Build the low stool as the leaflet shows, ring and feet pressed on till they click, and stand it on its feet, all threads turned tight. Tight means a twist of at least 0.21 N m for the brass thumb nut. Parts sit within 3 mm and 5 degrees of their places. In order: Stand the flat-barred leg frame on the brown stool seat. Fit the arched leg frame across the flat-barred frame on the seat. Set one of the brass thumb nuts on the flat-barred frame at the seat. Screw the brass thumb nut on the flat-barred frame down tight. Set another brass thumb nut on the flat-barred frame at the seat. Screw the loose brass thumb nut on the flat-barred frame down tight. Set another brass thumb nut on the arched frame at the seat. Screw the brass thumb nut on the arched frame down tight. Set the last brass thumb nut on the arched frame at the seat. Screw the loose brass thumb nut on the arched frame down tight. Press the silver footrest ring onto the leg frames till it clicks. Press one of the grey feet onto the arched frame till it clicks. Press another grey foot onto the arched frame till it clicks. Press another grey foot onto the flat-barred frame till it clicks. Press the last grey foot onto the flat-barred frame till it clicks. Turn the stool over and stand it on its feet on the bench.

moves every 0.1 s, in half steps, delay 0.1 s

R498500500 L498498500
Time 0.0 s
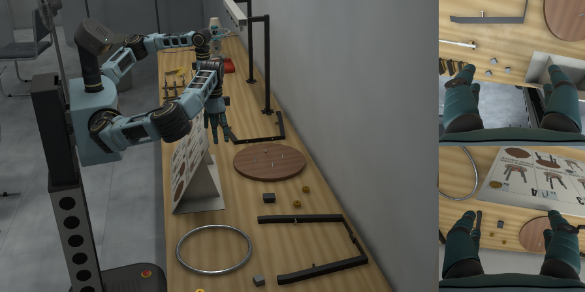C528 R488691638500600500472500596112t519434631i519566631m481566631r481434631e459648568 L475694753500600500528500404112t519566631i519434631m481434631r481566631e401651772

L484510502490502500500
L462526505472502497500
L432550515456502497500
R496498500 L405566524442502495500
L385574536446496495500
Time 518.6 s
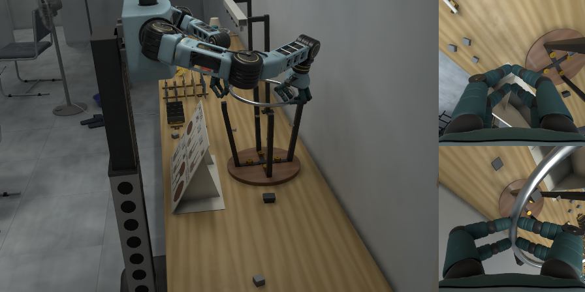C528 R555677662479597511418476553006t518492607i519514607m481513609r481492607e514622599 L493694737500600500586500448000t518506631i519493631m481493631r481505631e447627796

R507506600496494486500m500476463r500522478
R503502566499496490500
R502500534 Lt500498499
hold
hold
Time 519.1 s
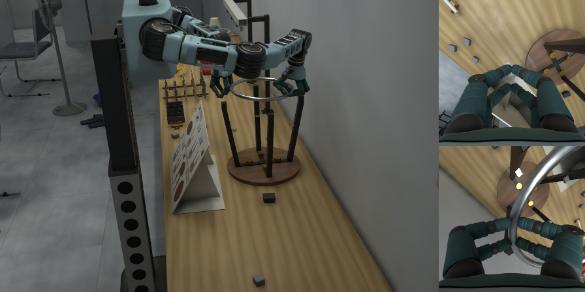C528 R557679680487599506415486551006t518492607i519514607m481513609r481492607e517621616 L493694737500600500586500448000t518506630i519493631m481492631r481505631e447627796

hold
R498498496
hold
Lr500497498
R497498494 L498500500
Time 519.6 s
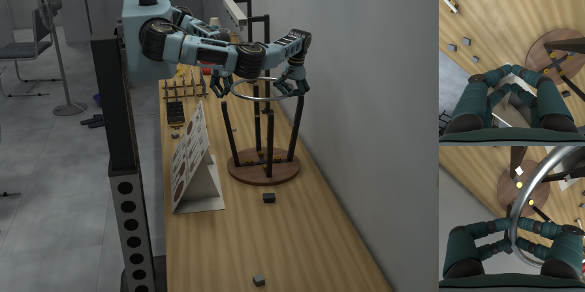C528 R557679681488599507415486551006t518492607i519514607m481513609r481492607e517621616 L493694737500600500586500448000t518506630i519493631m481492631r481505631e447627796

Rt500514487m500476462r500522479
hold
Lm500503498
R496496496
Li500503498
hold
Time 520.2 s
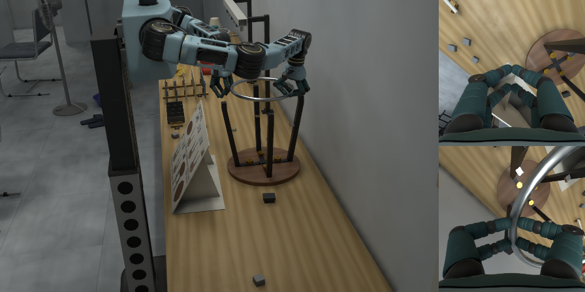C528 R557679680488599507415486551006t518492607i519514607m481513609r481492607e517622616 L493694737500600500586500448000t518506630i519493631m481493630r481506630e447627797

R498508496
R498528496502502498500
R498550496504502496500 L501498488
R498568496503502494500m500476460 L509498471
R496580496 L519500450
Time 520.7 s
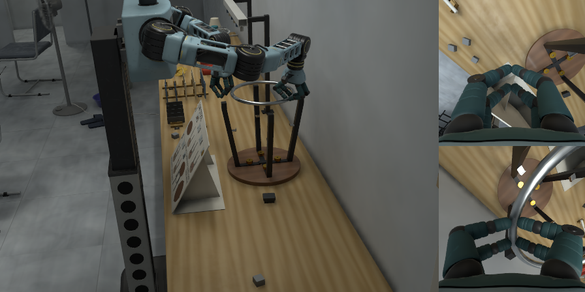C528 R557684680489599507415487552006t518492607i519514607m481513609r481492607e516623615 L494694736500600500586500448000t518506630i519493630m481492630r481506630e447627796

R498586496 L527500433
R498588496 L533500420
R498588496 L535498416e576538445
R496582498 L535500416500500498500
R496574496 L533502418497500494500
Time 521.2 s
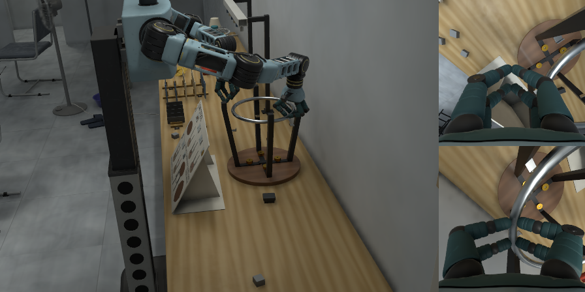C528 R557700680491599508415488552006t518492607i519514607m481513609r481492607e514630618 L499695725499600500586501448000t518506630i519493630m481492630r481506630e459635789

R496556496 L526510431490502485500
L517520452483502474500
R496512498 L507522473483502472500
Ri500477472m500477459r500522480 L501516490488500479500
L498508498493500489500
